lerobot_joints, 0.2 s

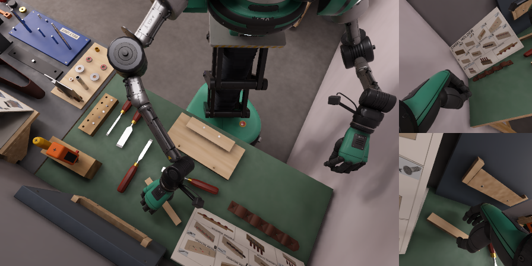R joints 77 39 -96 70 45 -72 97, 613 -313 889, 0 0 -100, 62 -79 0, 43, tips 15 18 124, 21 76 125, 4 76 125, -13 78 122, -28 79 109. L joints 15 37 -7 120 40 -69 6, 512 217 1024, 24 -9 -97, -91 33 -26, 0, tips 13 -50 121, 22 -49 125, 3 -49 124, -13 -51 122, -28 -53 110. Torso joints 336. Base. Camera 658 -215 1732, -33 4 -94, 1 100 4
{"right_j1.pos": 77.4, "right_j2.pos": 39.0, "right_j3.pos": -96.1, "right_j4.pos": 69.7, "right_j5.pos": 45.3, "right_j6.pos": -71.6, "right_j7.pos": 96.9, "right_grip.pos": 45, "right_thumb_x.pos": 15.1, "right_thumb_y.pos": 17.9, "right_thumb_z.pos": 124.0, "right_index_x.pos": 21.2, "right_index_y.pos": 76.2, "right_index_z.pos": 125.1, "right_middle_x.pos": 4.1, "right_middle_y.pos": 76.1, "right_middle_z.pos": 125.0, "right_ring_x.pos": -12.7, "right_ring_y.pos": 77.5, "right_ring_z.pos": 121.9, "right_little_x.pos": -27.6, "right_little_y.pos": 78.9, "right_little_z.pos": 109.4, "left_j1.pos": 15.3, "left_j2.pos": 36.9, "left_j3.pos": -7.1, "left_j4.pos": 119.5, "left_j5.pos": 39.6, "left_j6.pos": -69.2, "left_j7.pos": 6.0, "left_grip.pos": 0, "left_thumb_x.pos": 13.1, "left_thumb_y.pos": -49.5, "left_thumb_z.pos": 120.9, "left_index_x.pos": 21.7, "left_index_y.pos": -48.6, "left_index_z.pos": 124.7, "left_middle_x.pos": 3.2, "left_middle_y.pos": -49.2, "left_middle_z.pos": 124.3, "left_ring_x.pos": -12.5, "left_ring_y.pos": -51.1, "left_ring_z.pos": 121.9, "left_little_x.pos": -27.5, "left_little_y.pos": -53.3, "left_little_z.pos": 109.5, "t1.pos": 336.5, "forward.pos": 0.0, "left.pos": 0.0, "turn_left.pos": 0.0}

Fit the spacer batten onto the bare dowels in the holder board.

{"right_j1.pos": 76.6, "right_j2.pos": 38.5, "right_j3.pos": -96.2, "right_j4.pos": 68.9, "right_j5.pos": 44.6, "right_j6.pos": -71.1, "right_j7.pos": 97.5, "right_grip.pos": 45, "right_thumb_x.pos": 15.2, "right_thumb_y.pos": 17.7, "right_thumb_z.pos": 123.9, "right_index_x.pos": 21.2, "right_index_y.pos": 76.5, "right_index_z.pos": 124.9, "right_middle_x.pos": 4.0, "right_middle_y.pos": 76.5, "right_middle_z.pos": 125.3, "right_ring_x.pos": -12.7, "right_ring_y.pos": 77.4, "right_ring_z.pos": 121.9, "right_little_x.pos": -27.6, "right_little_y.pos": 78.8, "right_little_z.pos": 109.4, "left_j1.pos": 15.2, "left_j2.pos": 37.0, "left_j3.pos": -7.1, "left_j4.pos": 119.6, "left_j5.pos": 39.6, "left_j6.pos": -69.2, "left_j7.pos": 6.0, "left_grip.pos": 0, "left_thumb_x.pos": 20.6, "left_thumb_y.pos": -79.7, "left_thumb_z.pos": 100.6, "left_index_x.pos": 18.2, "left_index_y.pos": -28.0, "left_index_z.pos": 113.2, "left_middle_x.pos": 4.7, "left_middle_y.pos": -39.0, "left_middle_z.pos": 118.6, "left_ring_x.pos": -12.5, "left_ring_y.pos": -51.6, "left_ring_z.pos": 122.0, "left_little_x.pos": -27.5, "left_little_y.pos": -53.3, "left_little_z.pos": 109.6, "t1.pos": 336.5, "forward.pos": 0.0, "left.pos": 0.0, "turn_left.pos": 0.0}
